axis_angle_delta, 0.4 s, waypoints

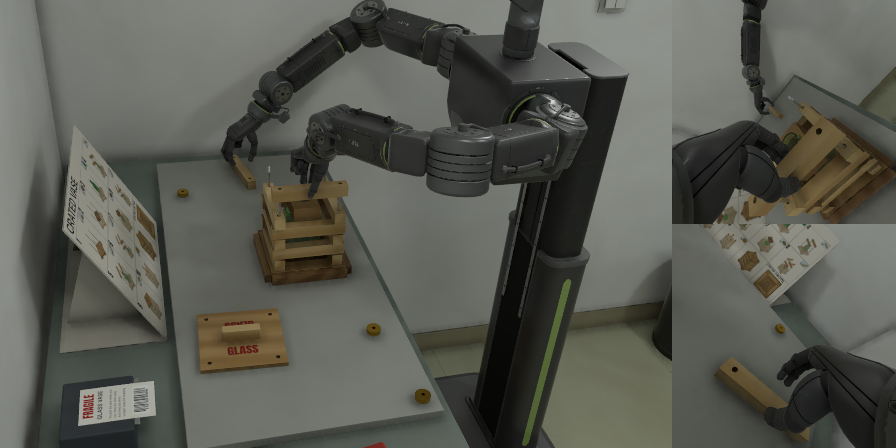R 539 -427 908, 0 0 -100, 98 19 0, 35, tips 13 16 104, 20 63 105, 5 64 105, -8 34 56, -18 33 50. L 465 20 1063, 16 1 -99, -1 100 0, 17, tips 12 -24 104, 20 -53 106, 5 -54 105, -9 -36 47, -18 -35 43. Base. Camera 770 1274 1788, -24 -82 -53, -97 25 5

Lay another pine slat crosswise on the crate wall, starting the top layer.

right position: 0.0 0.0 -3.1; gripper: 3.5; thumb: 0.0 0.0 0.0; index: 0.0 0.0 0.0; middle: 0.0 0.0 0.0; ring: 0.0 0.0 0.0; little: 0.0 0.1 0.0
left position: 0.1 0.0 -3.3; rotation: -0.03 -0.76 -0.65 0.7; gripper: 0.2; thumb: 0.1 -1.6 -0.5; index: -0.1 0.9 -0.3; middle: 0.1 0.6 -0.2; ring: 0.0 0.0 0.0; little: 0.0 0.0 0.0
base: 0.0 0.0 0.0
